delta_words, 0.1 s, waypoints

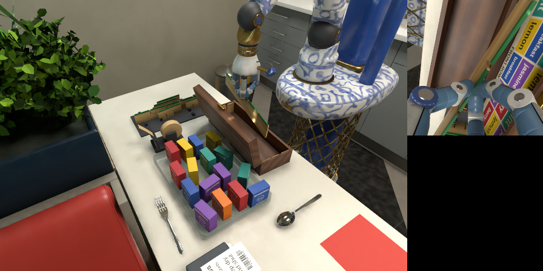R 118 463 736, -1 100 0, -96 -1 -29, 0, tips 0 -9 146, 5 4 146, -5 4 146. Base. Camera 674, -3 66 75, 100 4 0

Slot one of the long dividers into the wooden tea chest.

R right 2 down 52 near 2 ccw 8 open 19t500520487i477486481m523486480 B500500500
